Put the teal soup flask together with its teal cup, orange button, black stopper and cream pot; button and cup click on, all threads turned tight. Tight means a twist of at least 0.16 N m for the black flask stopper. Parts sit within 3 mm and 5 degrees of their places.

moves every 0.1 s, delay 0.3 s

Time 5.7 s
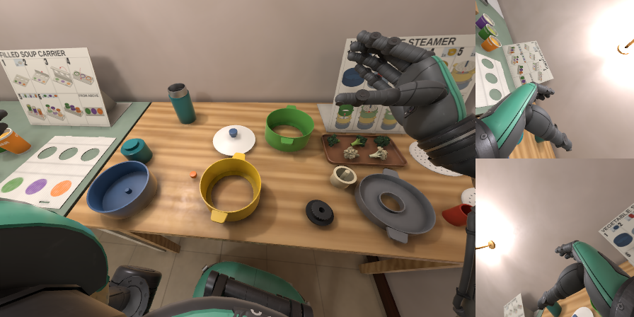C553 R543529309411492545545468583096t515488623i521606624m504606625r487607622l472604602e575602208 L392534304559484579579492439096t515512623i521394624m504394625r487393622l472396602e438606243 E517541

hold
B499502501
B497508503
B495517507
B492525510
B489532513
B487538516
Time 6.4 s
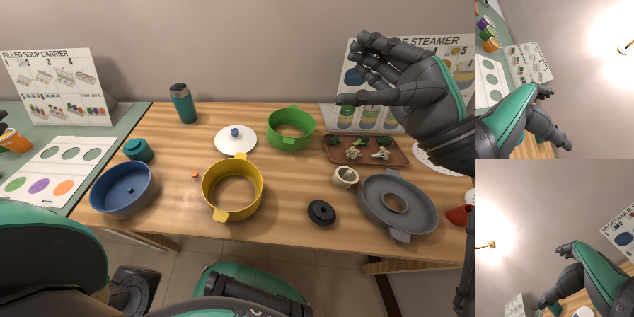C553 R543529309411491545545468583096t515488623i521606624m504606625r487607622l472604602e575602207 L392534304559484579579493439096t515512623i521394624m504394625r487393622l472396602e438606243 E517541

B486543518
B485546519
B484547519
B484547519
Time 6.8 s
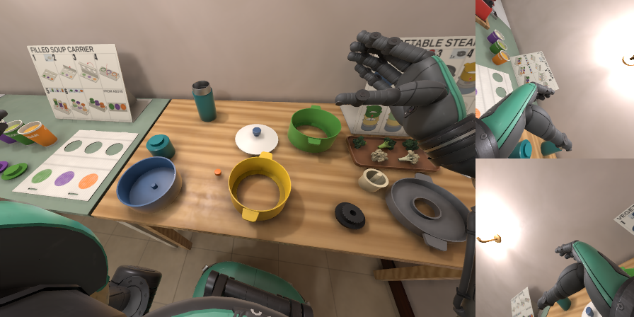C553 R543529309411492545545468583096t515488623i521606624m504606625r487607622l472604602e578602207 L392534304559484579579493439096t515512623i521394624m504394625r487393622l472396602e441606243 E517541

B484546519
B485543518
B487538516
B489533513
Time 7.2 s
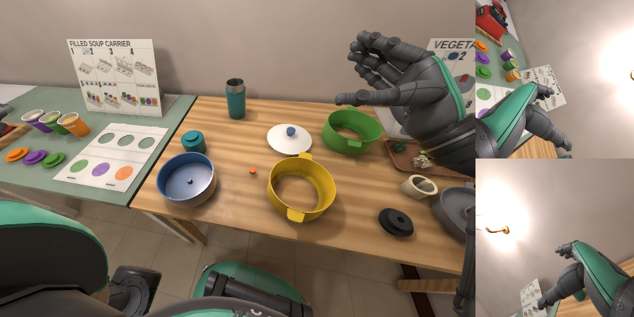C553 R543529309411492545545468583096t515488623i521606624m504606625r487607622l472604602e578602207 L392535304559484579579492439096t515512623i521394624m504394625r487393622l472396602e442606243 E517541

B491526511
B494519508
B497510504
hold
